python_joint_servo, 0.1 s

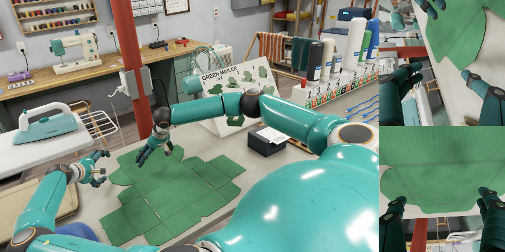R joints 112 35 -83 66 72 -66 -29, 707 -37 53, 45 4 -89, -1 100 4, 126, tips 0 -75 146, 12 74 147, -12 74 147. L joints 90 56 -64 61 125 -35 -50, 757 156 70, 54 -66 -53, -34 40 -85, 70, tips 0 44 145, 12 -43 146, -12 -43 146. Torso joints 396. Base. Camera -115 323 674, 73 -47 -49, -59 -80 -9
right.servo_j([1.954, 0.616, -1.447, 1.147, 1.265, -1.149, -0.512])
right.gripper.move(0.126)
right.move_thumb(0.000, -0.075, 0.146)
right.move_index(0.012, 0.074, 0.147)
right.move_middle(-0.012, 0.074, 0.147)
left.servo_j([1.562, 0.975, -1.120, 1.068, 2.179, -0.605, -0.876])
left.gripper.move(0.070)
left.move_thumb(0.000, 0.044, 0.145)
left.move_index(0.012, -0.043, 0.146)
left.move_middle(-0.012, -0.043, 0.146)
torso.move(0.396)
base.move(0.000, 0.000, 0.000)

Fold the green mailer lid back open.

right.servo_j([1.917, 0.586, -1.462, 1.105, 1.235, -1.098, -0.510])
left.servo_j([1.529, 0.945, -1.115, 1.032, 2.205, -0.592, -0.936])
left.move_thumb(0.000, 0.044, 0.144)
torso.move(0.397)
